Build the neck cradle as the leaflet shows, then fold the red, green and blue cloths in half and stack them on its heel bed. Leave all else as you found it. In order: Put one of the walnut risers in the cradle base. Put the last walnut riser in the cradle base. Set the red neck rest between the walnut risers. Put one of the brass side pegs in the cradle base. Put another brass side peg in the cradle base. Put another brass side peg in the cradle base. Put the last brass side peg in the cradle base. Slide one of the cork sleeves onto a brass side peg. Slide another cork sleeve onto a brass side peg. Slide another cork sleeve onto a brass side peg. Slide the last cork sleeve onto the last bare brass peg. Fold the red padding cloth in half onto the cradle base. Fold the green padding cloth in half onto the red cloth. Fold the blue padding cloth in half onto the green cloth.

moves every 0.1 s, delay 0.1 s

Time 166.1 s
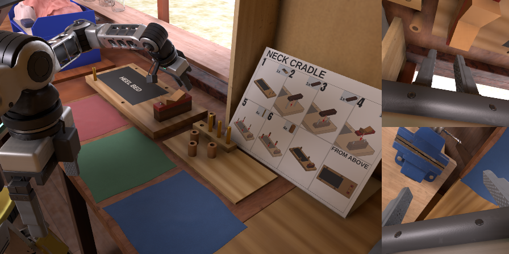C534 R452593338500600500507500600110e420550275 L497624491539585536432500573028e414591510

L532502469502504498500
L532503468501504498500
L532505469501503498497
L526516475501503499500
L518528482501502499500
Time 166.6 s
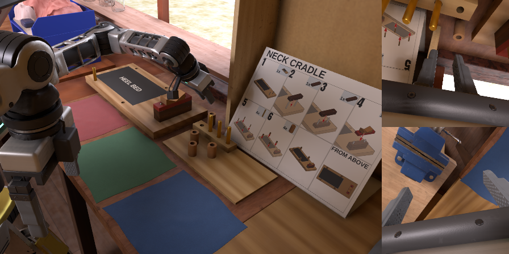C534 R452593338500600500507500600110e420551275 L514627475544582536436500577025e434589502

L509535491
L503535497
L500528500
L499520500
L500511500
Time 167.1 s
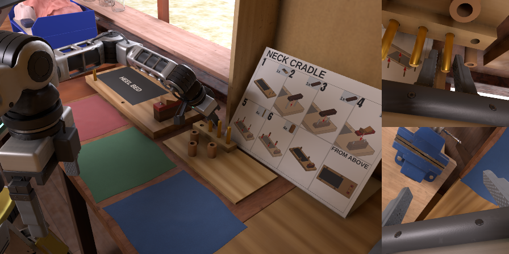C534 R452593338500600500507500600110e420551275 L518643471545582536437500578025e439594498

hold
hold
hold
L500500500500500500475
hold
hold
